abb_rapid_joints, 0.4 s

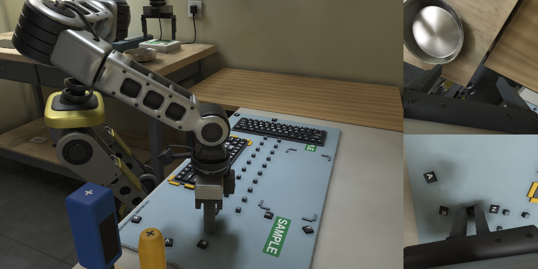R joints 80 115 -112 99 -91 59 6, 174 -587 20, 0 0 -100, 37 93 0, 15. L joints 133 87 -114 135 -75 101 -70, 279 316 236, 0 0 -100, 87 -50 0, 110. Torso joints 373. Base. Camera -3 -1070 452, 29 86 -43, 95 -32 0
T_ROB_R: MoveAbsJ [80.4,114.8,-112.0,99.3,-90.8,59.2,5.9], vmax, fine, tool0;
T_ROB_R: g_MoveTo 15.5;
T_ROB_L: MoveAbsJ [132.6,86.6,-114.4,135.4,-75.2,101.0,-70.1], vmax, fine, tool0;
T_ROB_L: g_MoveTo 110.0;
Set_torso [373.0];
Set_base [0.0,0.0,0.0];

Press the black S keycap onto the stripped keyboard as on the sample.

T_ROB_R: MoveAbsJ [79.9,116.1,-109.5,100.8,-90.8,61.3,6.2], vmax, fine, tool0;
T_ROB_R: g_MoveTo 15.0;
T_ROB_L: MoveAbsJ [132.6,86.7,-114.4,135.4,-75.2,101.1,-70.1], vmax, fine, tool0;
